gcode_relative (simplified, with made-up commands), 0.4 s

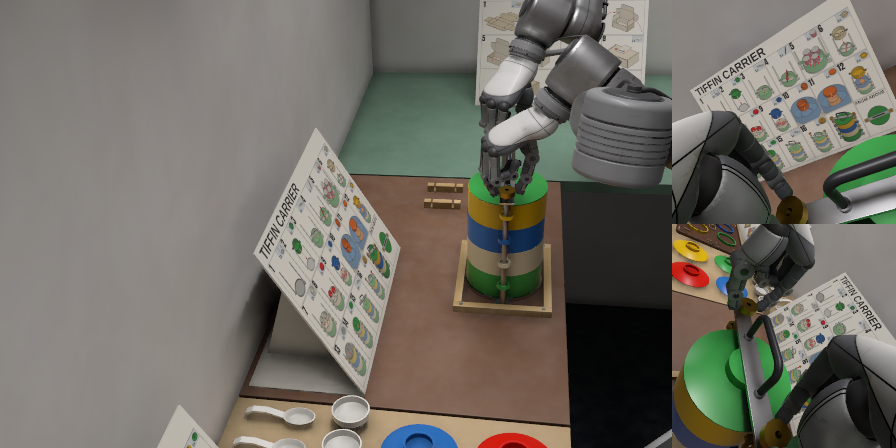R 560 -79 245, 0 0 -100, 59 80 0, 11, tips 15 30 134, 16 67 136, 7 47 79, -11 43 70. L 559 86 245, 1 -1 -100, -96 -29 0, 14, tips 15 -27 134, 17 -69 136, 6 -47 80, -11 -44 71. Base. Camera 539 1319 950, 21 -82 -53, -98 -20 -7

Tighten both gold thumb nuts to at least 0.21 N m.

T1 G91 G1 X-0.6 Y-0.7 Z-0.4 A0.0 B0.3 C-29.1 S0.0
T1 M100 (thumb) 0.4 8.9 -3.7
T1 M100 (index) 1.0 -7.1 -4.1
T1 M100 (middle) 0.1 0.3 -2.0
T1 M100 (ring) 0.0 0.1 -2.4
T2 G91 G1 X-1.2 Y-0.8 Z-1.1 A0.3 B0.1 C-24.3 S0.0
T2 M100 (thumb) 2.4 -23.1 -7.2
T2 M100 (index) 3.7 21.7 -9.1
T2 M100 (middle) 1.1 0.1 -4.2
T2 M100 (ring) 0.0 -0.1 -4.7
